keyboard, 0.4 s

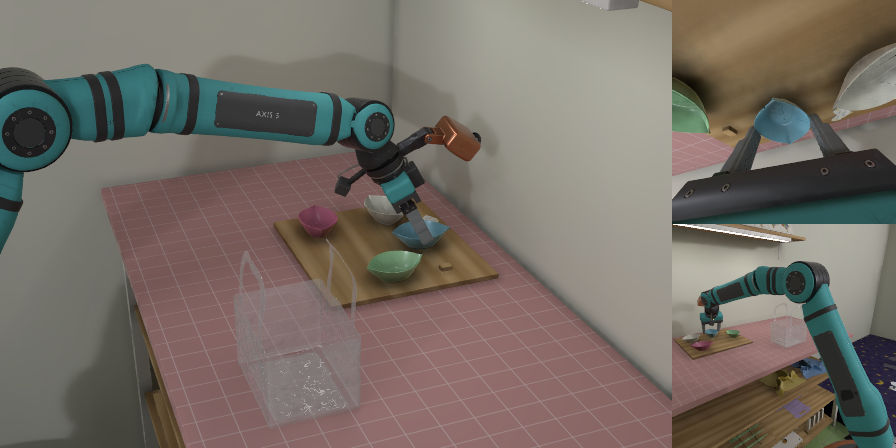R 143 743 1473, 46 88 8, -17 0 99, 69. Camera 790, 0 45 89, 100 0 0

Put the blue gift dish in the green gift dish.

> a1 r24 s2 q1 x10
